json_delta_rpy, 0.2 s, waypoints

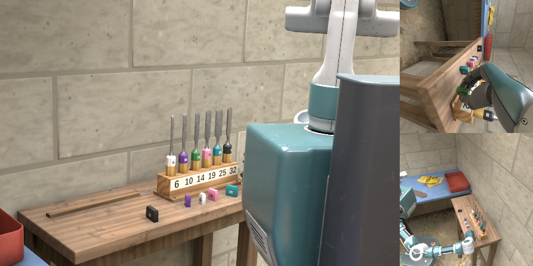R 669 -89 43, 49 51 -71, -72 69 0, 8, tips 15 35 124, 24 58 125, 7 57 125, -10 40 63, -21 39 57. Base. Camera -673 382 502, 94 -23 -24, -22 -97 5

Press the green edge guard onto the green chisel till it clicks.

{"arm": {"position": {"x": -11.6, "y": 8.4, "z": 29.3}, "rotation": {"roll": 0.1, "pitch": 0.1, "yaw": -6.0}, "grip": 0.00, "thumb": {"thumb_x": 1.0, "thumb_y": 10.0, "thumb_z": -3.0}, "index": {"index_x": -0.8, "index_y": -4.3, "index_z": -1.4}, "middle": {"middle_x": -1.0, "middle_y": -6.0, "middle_z": -2.0}, "ring": {"ring_x": 0.0, "ring_y": 0.0, "ring_z": -3.0}, "little": {"little_x": 0.9, "little_y": 0.0, "little_z": -2.2}}}
